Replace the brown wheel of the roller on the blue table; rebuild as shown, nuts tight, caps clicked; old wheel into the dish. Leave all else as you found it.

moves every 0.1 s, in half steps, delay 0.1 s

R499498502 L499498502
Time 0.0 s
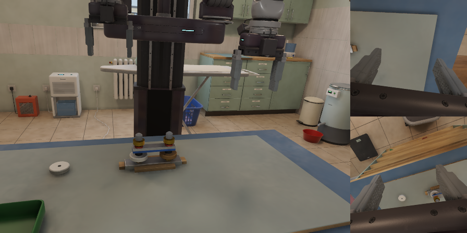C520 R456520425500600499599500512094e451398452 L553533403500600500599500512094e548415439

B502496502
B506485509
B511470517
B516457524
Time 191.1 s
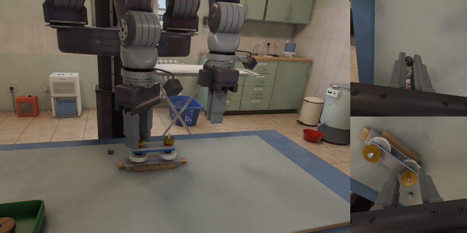C520 R484558371500600500459500409037e457445405 L528552391500600500528500404014e518439434

R468454523500410500500
R452468536500390500500 L486498496
R442490545502382501500 L469498487
R439514546502382501500 L445500472
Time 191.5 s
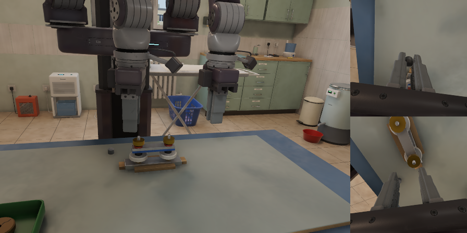C520 R477550376500600499524499403037e452436409 L526552391500600500528500404014e516440433

R441530542502382501500 L422500458
R451542533503382499500 L408502450
R468550525503382499500 L406502451
R482548516500384500500 L418500458
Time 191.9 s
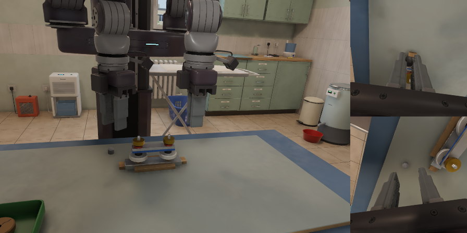C520 R467557384500600500589500454037e450438408 L510552382501600500528500404014e507443427

R492536509500382500500 L437498469
R498520506500408500500 L460498481
R499508502500454500500
L496498500
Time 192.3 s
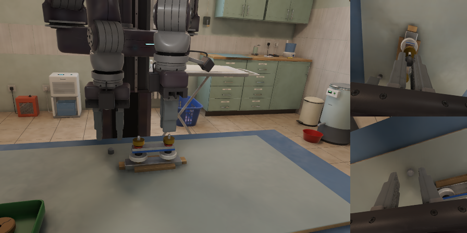C520 R465564385500600500597500525037e451442407 L499552376501600500528500404014e502445425

hold
hold
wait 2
R501498503
hold
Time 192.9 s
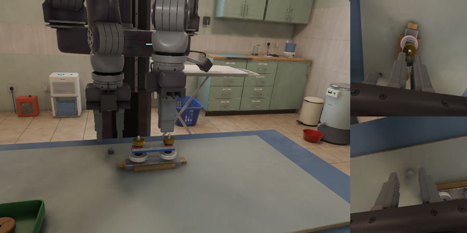C520 R465565385500600500597500526037e451442407 L498552376500600500528500404014e502445425

hold
hold
L505502504500500500507
L511506505
L511506505
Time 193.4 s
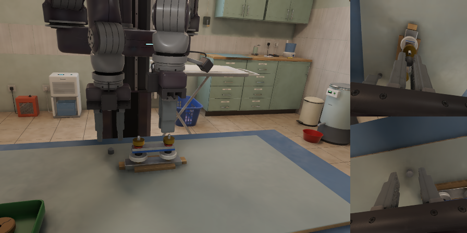C520 R465564385500600500597500526037e451442407 L500553376500600500528500404014e502446425

L507504503
L501504503
L499508502
L499510502
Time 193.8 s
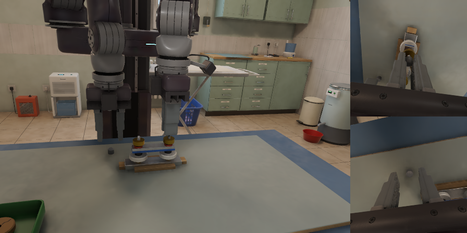C520 R465564385500600500597500526037e451442407 L500555376500600500528500404014e503447424

L500510500
hold
L499500502
hold
